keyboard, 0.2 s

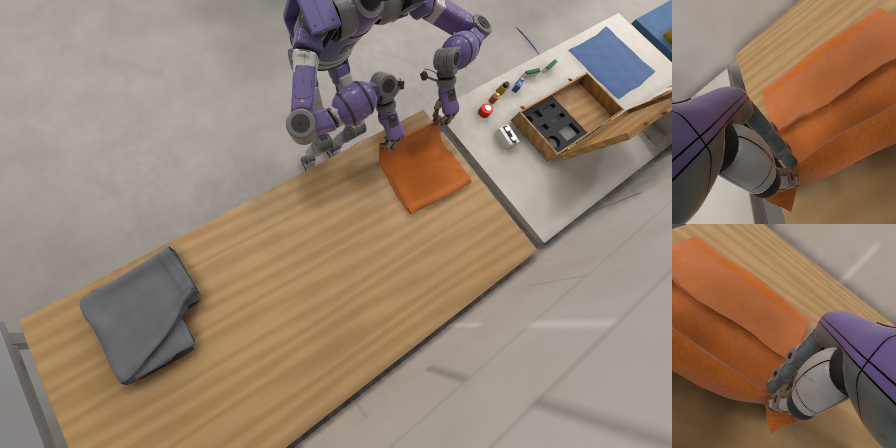R 311 962 639, 1 100 -2, 50 -2 -87, 0, tips 15 37 125, 24 50 125, 4 50 125, -13 47 122. L 507 963 752, 1 100 -2, -50 2 86, 0, tips 14 -36 125, 20 -52 125, 3 -51 125, -13 -47 121. Base. Camera 1868, 11 94 31, 99 -12 0

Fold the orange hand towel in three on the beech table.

R> d10 r18 s17 i1 j1 L> d9 r18 s17 i1 x1
